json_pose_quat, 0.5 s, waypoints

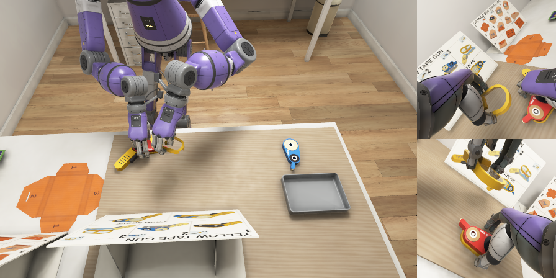R 510 96 831, 1 0 -100, 98 17 1, 70, tips 15 4 124, 24 89 125, 6 90 125, -10 40 66. L 560 203 947, 0 0 -100, -96 27 0, 52, tips 14 -11 124, 24 -80 125, 6 -77 125, -11 -43 56. Base. Camera 990 411 1591, -58 -10 -81, -16 99 0
{"right": {"position": [0.510, 0.096, 0.831], "rotation": [0.003, 0.643, 0.766, 0.003], "gripper": 0.070, "thumb": [0.015, 0.004, 0.124], "index": [0.024, 0.089, 0.125], "middle": [0.006, 0.090, 0.125], "ring": [-0.010, 0.040, 0.066]}, "left": {"position": [0.560, 0.203, 0.947], "rotation": [0.000, 0.605, -0.796, 0.002], "gripper": 0.052, "thumb": [0.014, -0.011, 0.124], "index": [0.024, -0.080, 0.125], "middle": [0.006, -0.077, 0.125], "ring": [-0.011, -0.043, 0.056]}, "base": [0.000, 0.000, 0.000]}

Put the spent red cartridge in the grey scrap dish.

{"right": {"gripper": 0.057, "thumb": [0.015, 0.012, 0.124], "index": [0.024, 0.081, 0.125], "middle": [0.006, 0.083, 0.125], "ring": [-0.010, 0.040, 0.065]}, "left": {"gripper": 0.037, "thumb": [0.020, -0.063, 0.105], "index": [0.022, -0.051, 0.118], "middle": [0.005, -0.051, 0.116]}}
